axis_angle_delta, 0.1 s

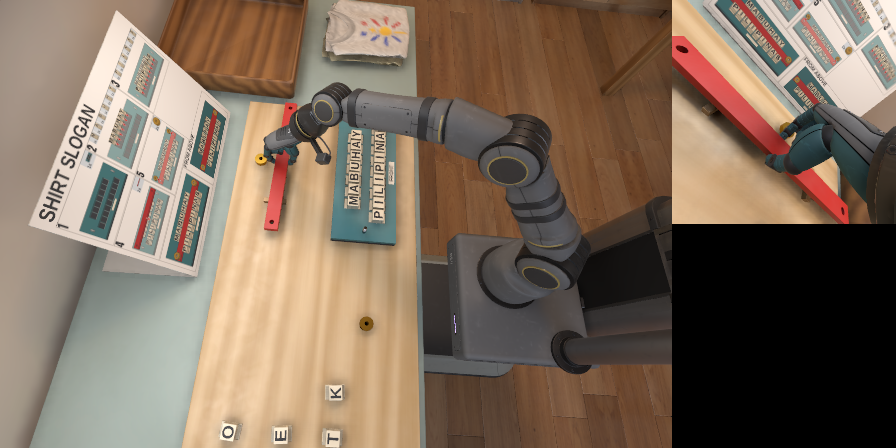R 606 -204 40, 0 0 -100, 100 0 0, 15, tips 13 20 104, 13 58 105, 5 37 59. Base. Camera 500 223 739, -4 -38 -93, -100 -7 7

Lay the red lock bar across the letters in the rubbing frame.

position: -0.4 0.0 2.8; gripper: 0.0; thumb: 0.0 0.5 -0.1; index: 0.0 -0.5 -0.1; middle: 0.0 0.0 -0.2
base: 0.0 0.0 0.0
